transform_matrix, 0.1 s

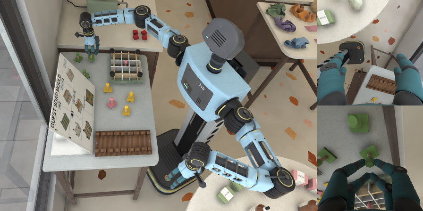R 367 -622 933, -10 10 -99, -69 -72 0, 14, tips 18 -16 130, 19 14 131, -19 4 131, -19 -7 131. L 345 295 1050, 0 0 -100, 100 -5 0, 112, tips 19 66 131, 19 -66 131, -19 -66 131, -19 66 131. Base. Camera 746 455 2031, -40 -42 -81, -85 50 16
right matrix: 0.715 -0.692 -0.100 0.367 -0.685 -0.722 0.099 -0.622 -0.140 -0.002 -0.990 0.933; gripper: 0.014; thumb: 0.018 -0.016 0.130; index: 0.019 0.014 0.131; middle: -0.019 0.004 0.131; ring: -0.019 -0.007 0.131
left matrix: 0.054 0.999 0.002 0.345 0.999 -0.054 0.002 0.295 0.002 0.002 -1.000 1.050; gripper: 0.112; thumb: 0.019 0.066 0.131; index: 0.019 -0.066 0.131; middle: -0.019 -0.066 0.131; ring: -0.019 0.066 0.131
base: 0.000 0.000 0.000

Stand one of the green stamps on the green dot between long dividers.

right matrix: 0.696 -0.711 -0.099 0.353 -0.704 -0.703 0.102 -0.614 -0.142 -0.001 -0.990 0.980; gripper: 0.000; thumb: 0.018 -0.005 0.126; index: 0.019 -0.004 0.123; middle: -0.019 -0.015 0.120; ring: -0.019 0.011 0.121
left matrix: 0.054 0.999 0.002 0.345 0.999 -0.054 0.000 0.296 0.000 0.002 -1.000 1.050
base: 0.000 0.000 0.001
